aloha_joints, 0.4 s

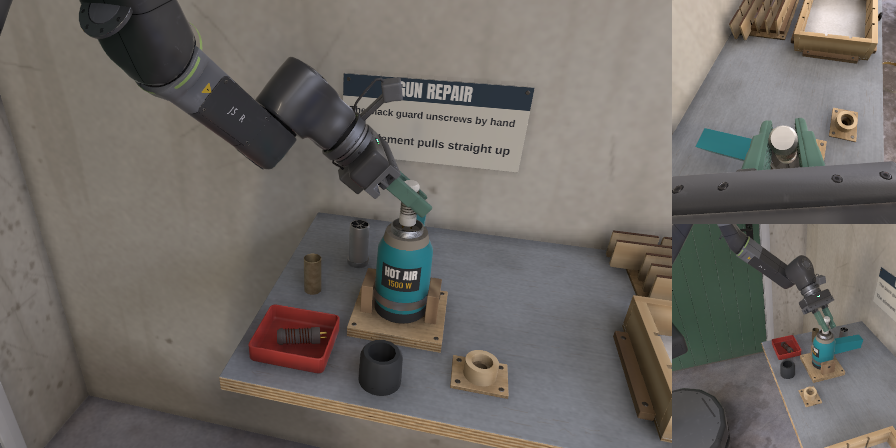R joints 33 55 74 -67 44 -72, 548 -522 205, -4 -74 -67, -100 5 0, 23. Torso joints 471. Camera -99 -324 539, 87 -11 -49, -12 -99 1
[0.580, 0.964, 1.299, -1.165, 0.771, -1.256, 0.21, 0.471]

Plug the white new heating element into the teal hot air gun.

[0.582, 0.969, 1.298, -1.170, 0.767, -1.250, 0.10, 0.471]
